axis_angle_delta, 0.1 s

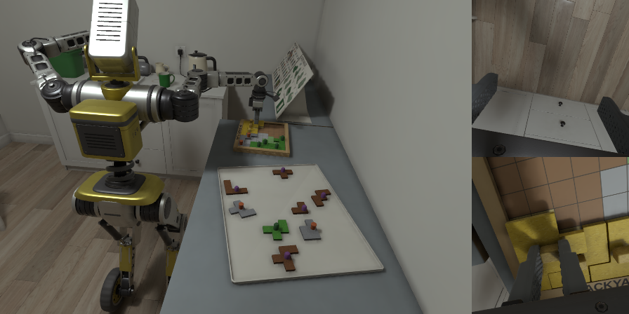R 446 -475 50, 1 0 -100, -100 4 -1, 19. L 469 254 195, 0 0 -100, 0 100 0, 110. Base. Camera -833 -462 644, 84 5 -54, 9 -99 4

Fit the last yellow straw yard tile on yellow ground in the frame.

right position: 0.0 0.0 -0.2; gripper: 0.0
base: 0.0 0.0 0.0
